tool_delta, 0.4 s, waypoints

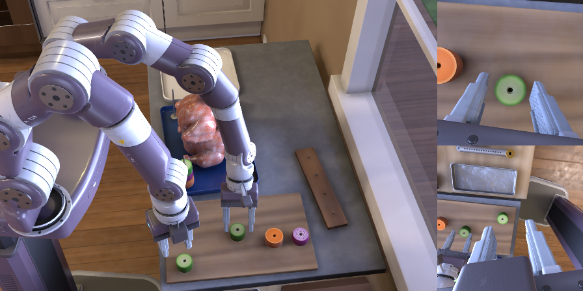R -89 1061 640, 0 100 0, -92 0 -39, 40. L 54 1334 864, 0 93 -38, -100 1 2, 54. Base. Camera 2195, 0 76 65, 100 0 0

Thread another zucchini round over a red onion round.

R500500500 L485503520500500500500 B500500500
